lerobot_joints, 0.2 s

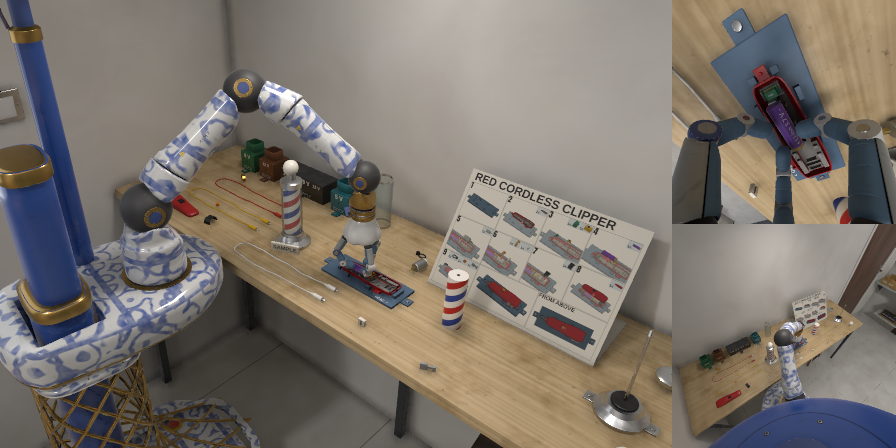R joints 4 43 -41 98 34 52 -9, 468 -266 35, 0 -1 -100, 65 -76 1, 29, tips 0 -22 132, 20 11 132, -19 10 132. Torso joints 533. Base. Camera -342 -1126 872, 55 65 -52, 77 -64 1
{"j1.pos": 3.7, "j2.pos": 43.1, "j3.pos": -40.9, "j4.pos": 97.7, "j5.pos": 33.9, "j6.pos": 52.0, "j7.pos": -8.7, "grip.pos": 20, "thumb_x.pos": 0.0, "thumb_y.pos": -22.5, "thumb_z.pos": 132.3, "index_x.pos": 20.0, "index_y.pos": 11.2, "index_z.pos": 131.9, "middle_x.pos": -19.1, "middle_y.pos": 10.2, "middle_z.pos": 132.0, "t1.pos": 533.4, "forward.pos": 0.0, "left.pos": 0.0, "turn_left.pos": 0.0}

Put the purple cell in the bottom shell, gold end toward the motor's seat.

{"j1.pos": 5.1, "j2.pos": 44.7, "j3.pos": -40.5, "j4.pos": 94.2, "j5.pos": 33.9, "j6.pos": 54.1, "j7.pos": -8.2, "grip.pos": 20, "thumb_x.pos": 0.0, "thumb_y.pos": -22.2, "thumb_z.pos": 132.0, "index_x.pos": 19.2, "index_y.pos": 11.5, "index_z.pos": 132.9, "middle_x.pos": -20.0, "middle_y.pos": 11.0, "middle_z.pos": 132.9, "t1.pos": 533.4, "forward.pos": 0.0, "left.pos": 0.1, "turn_left.pos": 0.0}
